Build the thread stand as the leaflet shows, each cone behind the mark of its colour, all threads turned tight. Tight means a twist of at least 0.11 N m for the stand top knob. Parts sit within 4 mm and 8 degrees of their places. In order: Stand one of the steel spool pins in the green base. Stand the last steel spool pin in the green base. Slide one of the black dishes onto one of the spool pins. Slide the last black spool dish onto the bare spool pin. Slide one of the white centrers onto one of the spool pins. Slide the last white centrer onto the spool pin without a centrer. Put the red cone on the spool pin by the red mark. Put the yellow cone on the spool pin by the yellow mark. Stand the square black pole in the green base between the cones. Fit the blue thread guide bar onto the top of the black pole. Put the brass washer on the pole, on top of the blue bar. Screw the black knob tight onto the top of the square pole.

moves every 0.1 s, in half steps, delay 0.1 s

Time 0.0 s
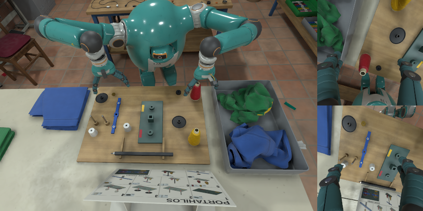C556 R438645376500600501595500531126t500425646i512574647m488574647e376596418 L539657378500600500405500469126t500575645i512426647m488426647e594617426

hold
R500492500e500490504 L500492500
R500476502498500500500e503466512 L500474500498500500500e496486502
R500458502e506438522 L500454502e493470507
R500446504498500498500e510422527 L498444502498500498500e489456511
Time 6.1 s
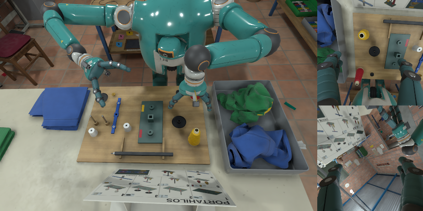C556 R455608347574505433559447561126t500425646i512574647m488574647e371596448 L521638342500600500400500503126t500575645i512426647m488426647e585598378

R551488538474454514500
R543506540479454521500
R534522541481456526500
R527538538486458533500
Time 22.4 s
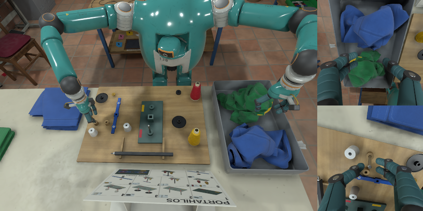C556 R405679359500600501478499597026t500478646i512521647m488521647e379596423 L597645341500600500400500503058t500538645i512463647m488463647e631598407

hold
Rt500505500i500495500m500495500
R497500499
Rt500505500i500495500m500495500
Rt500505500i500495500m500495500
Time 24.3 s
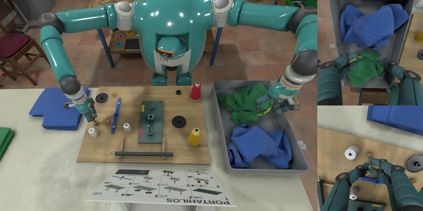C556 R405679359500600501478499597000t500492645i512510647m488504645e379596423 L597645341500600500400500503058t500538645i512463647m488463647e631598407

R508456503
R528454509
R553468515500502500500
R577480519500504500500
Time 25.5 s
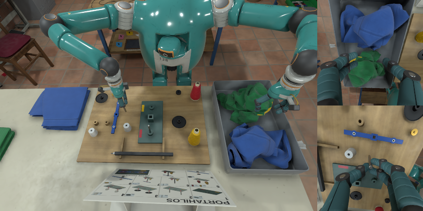C556 R448668371500600500484500599000t500492645i512510647m488504645e389592410 L597646341500600500400500503058t500538645i512463647m488463647e631598407

R598494527500506500500e560490444
R597494528500506500500e565494446
R589496525e563498451
R566508520502504499500e550504461
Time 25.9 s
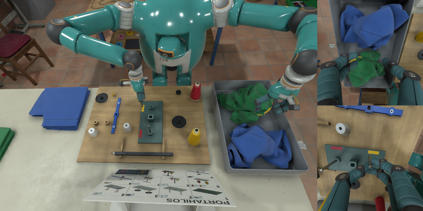C556 R469666376499600500488500599000t500492645i512510647m488504645e401590398 L597645341500600500400500503058t500538645i512463647m488463647e631597407

R541518512
R520510504
R505506502
R500500500499500498500
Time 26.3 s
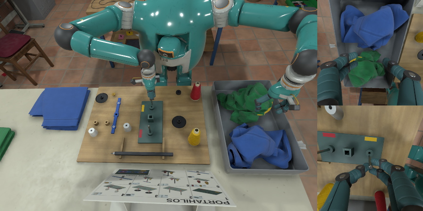C556 R479669379499600501490499600000t500492645i512510647m488504645e410591392 L597645341500600500400500503058t500538645i512463647m488463647e631598407

hold
R499502498
R498510496504500505500
R497516495508500512500
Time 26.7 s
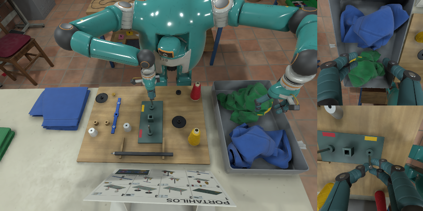C556 R479669379500600500490500600000t500492645i512510647m488504645e409592392 L597645341500600500400500503058t500538645i512463647m488463647e631598407

R497518495507500510500
R498516496503500505500
R497516499t500503499i500494498
R500516500
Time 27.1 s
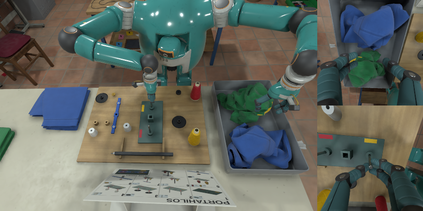C556 R479672378494600505490495599000t500492645i512510647m488504645e413593390 L597646341500600500400500503058t500538645i512463647m488463647e631598407

R500518500
R500518500
hold
hold
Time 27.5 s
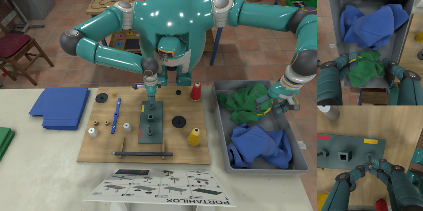C556 R478676378494600505491495599000t500492645i512509647m488504645e413596389 L597646341500600500400500503058t500538645i512463647m488463647e631598407

R500500500
hold
Rt500503499i500495498
Rt500501500i500498500
Rt500499500i500501500m500501500
Rt500498500i500502500m500503500
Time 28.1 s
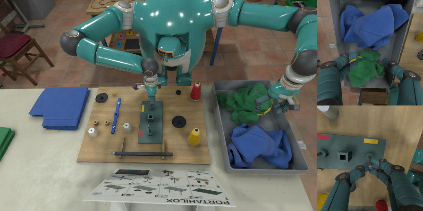C556 R478677378494600505491495599000t500491645i512510647m488504645e413596389 L597645341500600500400500503058t500538645i512463647m488463647e631598407

Rt500496500i500503500m500504500
Rt500495500i500504500m500505500
Rt500488500i500512500m500514501
Rt500486500i500512499m500517501
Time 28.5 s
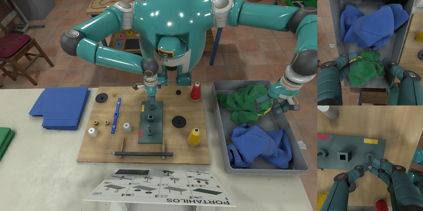C556 R478677378494600505491495599005t500488645i512513647m488507645e413596389 L597646341500600500400500503058t500538645i512463647m488463647e631598407

Ri500510500
Ri500505500m500508501
Rm500504501
hold
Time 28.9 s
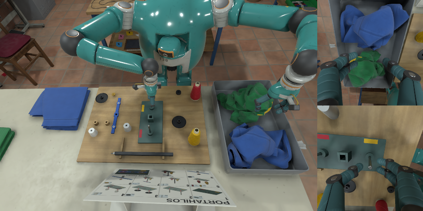C556 R478677378494600505491495599033t500474645i512524647m488523646e413596389 L597645341500600500400500503058t500538645i512463647m488463647e631598407

hold
hold
R500496500
R502476499
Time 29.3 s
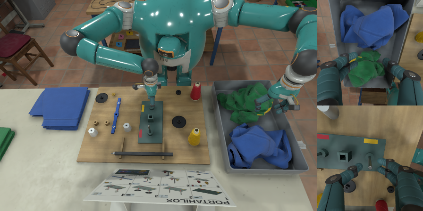C556 R478677378494600505491495599034t500474645i512525647m488525647e413596389 L597645341500600500400500503058t500538645i512463647m488463647e631598407

R503456497500498500500
R512446492500494500500
R526448484500490500500
R552454469499482498500
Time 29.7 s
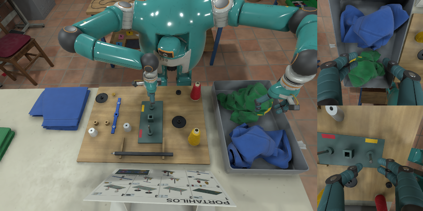C556 R479669377494600504489495599034t500474645i512525647m488525647e414592390 L597645341500600500400500503058t500538645i512463647m488463647e631598407

R572464456498474496500e562488476
R582480449498468496500e575496472
R584498448498468496500
R579526452497468495500
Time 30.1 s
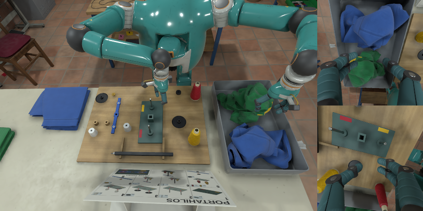C556 R496661367496600503468496595034t500474645i512525647m488525647e430590383 L597646341500600500400500503058t500538645i512463647m488463647e631598407

R570550457497466495500
R558568462497466495500
R546576470497470495500
R529570482497482497500
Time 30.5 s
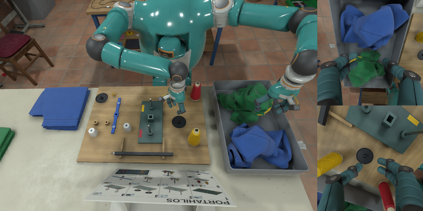C556 R509670359499600502448498585034t500474645i512525647m488525647e441598380 L597645341500600500400500503058t500538645i512463647m488463647e631598407

R514554491
R505530496
hold
hold
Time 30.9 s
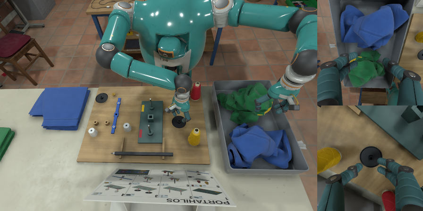C556 R513682356500600500441500581034t500474645i512525647m488525647e446605379 L597645341500600500400500503058t500538645i512463647m488463647e631598407

hold
R499518498
R499536498
R499540498
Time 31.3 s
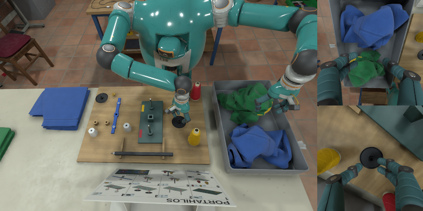C556 R513685356500600500442500581034t500474645i512525647m488525647e446606379 L597645341500600500400500503058t500538645i512463647m488463647e631598407

R500532500
R500526500
R500520500
hold
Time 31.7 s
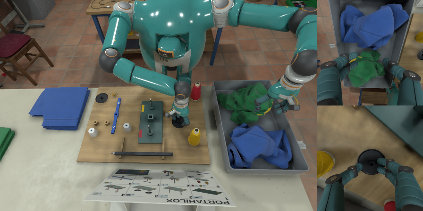C556 R513692355500600500442500581034t500474645i512525647m488525647e447611379 L597645341500600500400500503058t500538645i512463647m488463647e631598407

hold
R500500500
hold
Rt500504500i500496500m500495500
Rt500505500i500495500
Rt500505500i500495500m500494500
Rt500505500i500495500m500494500
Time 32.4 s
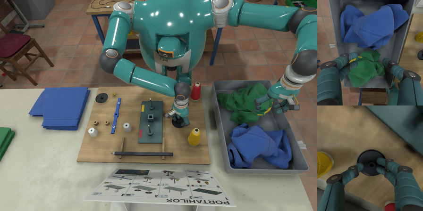C556 R513692356500600500442500581027t500477645i512521647m488521647e447611379 L597645341500600500400500503058t500538645i512463647m488463647e631598407

Rt500505500i500495500m500494500
Rt500505500i500495500m500494500
Rt500505500i500495500m500494500
Rt500505500i500495500m500494500
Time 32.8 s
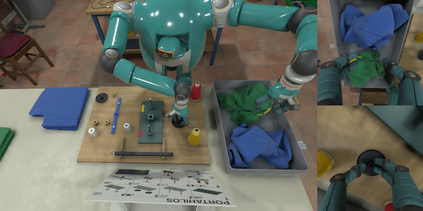C556 R513692356500600500442500581016t500483645i512516647m488515647e447611379 L597645341500600500400500503058t500538645i512463647m488463647e631598407

Rt500505500i500495500m500494500
Rt500501500i500499500m500498500
Rt500505498i500496498m500496498
Rt500510495i500492496m500493496
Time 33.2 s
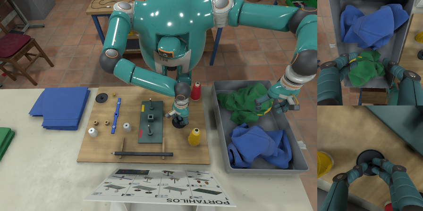C556 R513692356500600500442500581010t500485646i512513647m488511648e447611379 L597645341500600500400500503058t500538645i512463647m488463647e631598407

R497496499t500513494i500490496m500490495
R492478497m500491496
R480456494t500512495i500490496
R450450483
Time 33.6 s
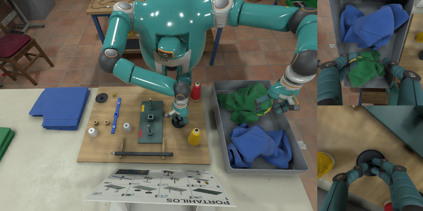C556 R512690355500600500442500581007t500487645i512513646m488509646e446610379 L597646341500600500400500503058t500538645i512463647m488463647e631598407

R424450473
R425436475
R440420479
R451412479
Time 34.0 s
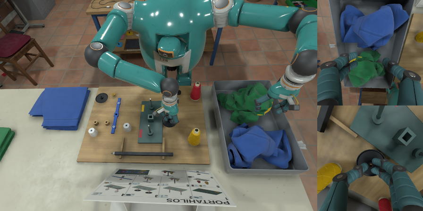C556 R499678351500600500442500581007t500487645i512513646m488509646e433603381 L597646341500600500400500503058t500538645i512463647m488463647e631598407

R449418475501500502500e468452517
R434448462
R420482455
R432510463
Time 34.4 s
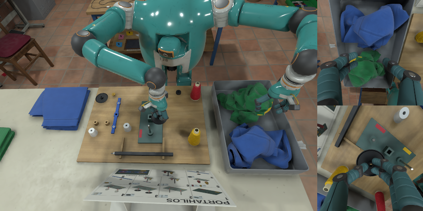C556 R487662345500600500441500581007t500487645i512513646m488509646e425594384 L597645341500600500400500503058t500538645i512463647m488463647e631597407

R458518475
R482514489
R494504496
hold
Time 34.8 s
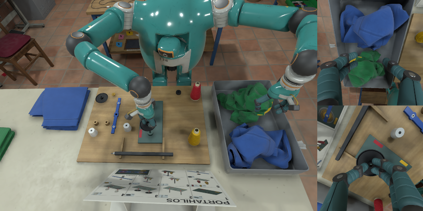C556 R476664340500600500442500581007t500487645i512513646m488509646e420596386 L597646341500600500400500503058t500538645i512463647m488463647e631598407

hold
R503510505498500501500
R505516506
R504516505498500501500
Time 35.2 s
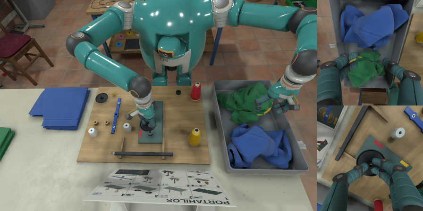C556 R476666340500600499442500581007t500487645i512513646m488509646e420596386 L597645341500600500400500503058t500538645i512463647m488463647e631598407

R501516502
R501516502
R500516500
hold
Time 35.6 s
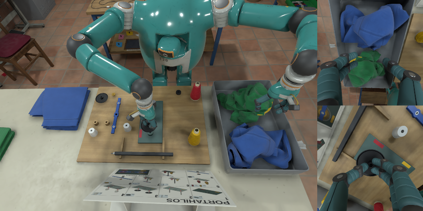C556 R477669341500600499442501581007t500487645i512513646m488509646e420598386 L597645341500600500400500503058t500538645i512463647m488463647e631598407

hold
hold
R500520500
R500540500
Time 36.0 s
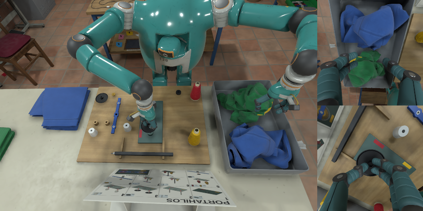C556 R477671341499600499442501581007t500487645i512513646m488509646e420599385 L597645341500600500400500503058t500538645i512463647m488463647e631598407

R500550500
R502546499
R502542499
R500534500
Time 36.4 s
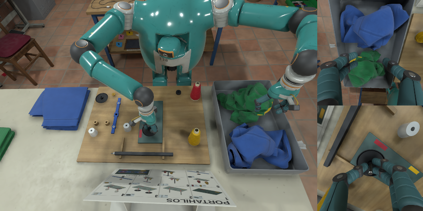C556 R477680341499600499442500581007t500487645i512513646m488509646e420604385 L597646341500600500400500503058t500538645i512463647m488463647e631598407

R500526500
R500518500
R500510500
hold
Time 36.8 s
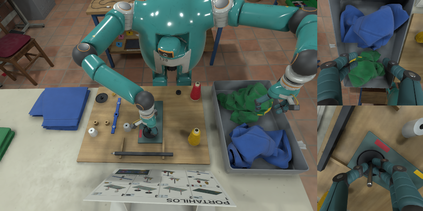C556 R477686340499600499442500581007t500487645i512513646m488509646e421607384 L597645341500600500400500503058t500538645i512463647m488463647e631598407

hold
hold
Rt500506498i500494498m500496499
Rt500499500i500499500m500499500
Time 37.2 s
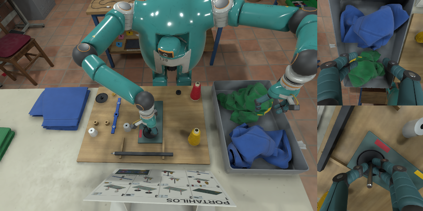C556 R477686340499600499442501581007t500487645i512513646m488509646e421607384 L597645341500600500400500503058t500538645i512463647m488463647e631598407

Rt500499500i500502500m500501500
Rt500498500i500503500m500503500
Rt500497500i500504500m500504500
Rt500492500i500508500m500511500
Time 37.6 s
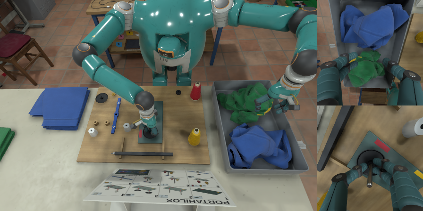C556 R477686340499600499442501581012t500485645i512515647m488512647e421607384 L597646341500600500400500503058t500538645i512463647m488463647e631598407

Rt500490500i500510500m500513500
Ri500507500
Ri500504500
hold
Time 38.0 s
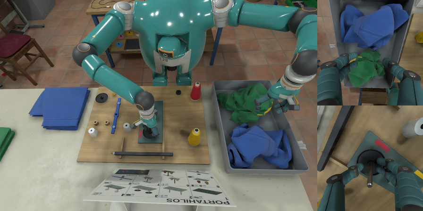C556 R477686340499600499442501581033t500474645i512525647m488525647e421607384 L597645341500600500400500503058t500538645i512463647m488463647e631598407

hold
hold
R500486500
R500464500
R500446500
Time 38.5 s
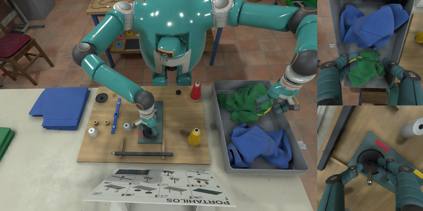C556 R477684340499600499442501581034t500474645i512525647m488525647e421607384 L597646341500600500400500503058t500538645i512463647m488463647e631598407

R500442500
R496442502
R494442505
R479452516500496500500e476466515
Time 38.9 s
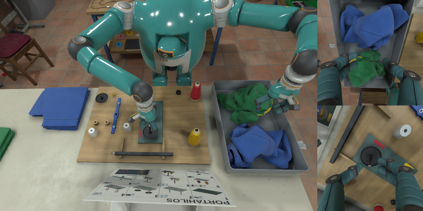C556 R476671341500600499442501581034t500474645i512525647m488525647e419601385 L597645341500600500400500503058t500538645i512463647m488463647e631598407

R455472536500486500500
R433492551501478502500
R420506561503476501500
R416512565502476499500
